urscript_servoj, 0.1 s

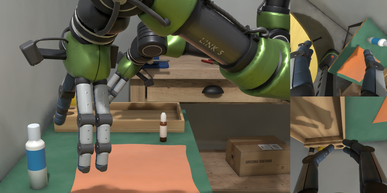R joints -25 1 100 -52 -86 -59, 575 -123 100, 61 1 -79, -6 100 -4, 21, tips 0 -20 145, 12 18 147, -12 18 147. L joints 33 6 115 46 -102 108, 491 381 176, 18 1 -98, 59 -80 10, 126, tips 0 75 145, 12 -74 147, -12 -74 147. Torso joints 675. Base. Camera 330 826 352, 13 -96 -25, -99 -14 0
servoj([-0.4390, 0.0235, 1.7502, -0.9146, -1.5018, -1.0286]) # right
rq_move(213) # right
set_thumb([0.000, -0.020, 0.145]) # right
set_index([0.012, 0.018, 0.147]) # right
set_middle([-0.012, 0.018, 0.147]) # right
servoj([0.5790, 0.1002, 2.0049, 0.8093, -1.7844, 1.8923]) # left
rq_move(0) # left
set_thumb([0.000, 0.075, 0.145]) # left
set_index([0.012, -0.074, 0.147]) # left
set_middle([-0.012, -0.074, 0.147]) # left
set_torso([0.675])
set_base([0.000, 0.000, 0.0000])

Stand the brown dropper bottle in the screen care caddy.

servoj([-0.4740, -0.0708, 1.9267, -0.7538, -1.4704, -1.4043]) # right
set_thumb([0.000, -0.019, 0.145]) # right
set_index([0.012, 0.018, 0.146]) # right
set_middle([-0.012, 0.018, 0.146]) # right
set_base([0.000, 0.000, -0.0002])
